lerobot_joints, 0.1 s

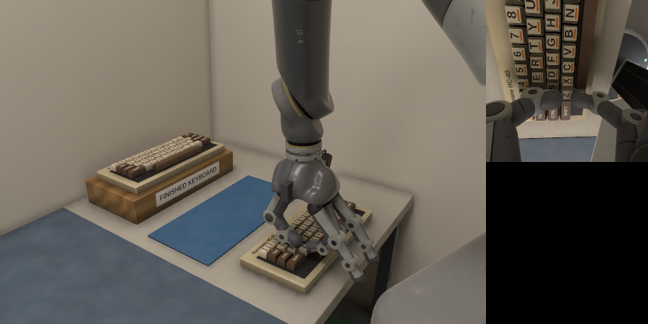R joints -31 37 -41 128 32 39 109, 450 -45 42, -7 -2 -100, -94 -33 7, 9, tips 0 -17 157, 30 113 166, 0 15 160, -30 113 166. Torso joints 812. Camera -16 405 497, 76 -51 -41, -56 -83 0
{"j1.pos": -31.1, "j2.pos": 37.0, "j3.pos": -40.9, "j4.pos": 128.1, "j5.pos": 31.6, "j6.pos": 39.0, "j7.pos": 109.0, "grip.pos": 6, "thumb_x.pos": 0.0, "thumb_y.pos": -17.4, "thumb_z.pos": 157.2, "index_x.pos": 30.3, "index_y.pos": 112.7, "index_z.pos": 166.0, "middle_x.pos": 0.0, "middle_y.pos": 14.7, "middle_z.pos": 159.9, "ring_x.pos": -30.3, "ring_y.pos": 113.0, "ring_z.pos": 166.4, "t1.pos": 811.5}

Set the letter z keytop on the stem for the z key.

{"j1.pos": -31.1, "j2.pos": 37.1, "j3.pos": -40.9, "j4.pos": 128.1, "j5.pos": 31.7, "j6.pos": 39.0, "j7.pos": 109.0, "grip.pos": 3, "thumb_x.pos": 0.0, "thumb_y.pos": -16.0, "thumb_z.pos": 156.8, "index_x.pos": 30.3, "index_y.pos": 111.7, "index_z.pos": 167.0, "middle_x.pos": 0.0, "middle_y.pos": 12.7, "middle_z.pos": 159.9, "ring_x.pos": -30.3, "ring_y.pos": 113.1, "ring_z.pos": 165.8, "t1.pos": 811.3}
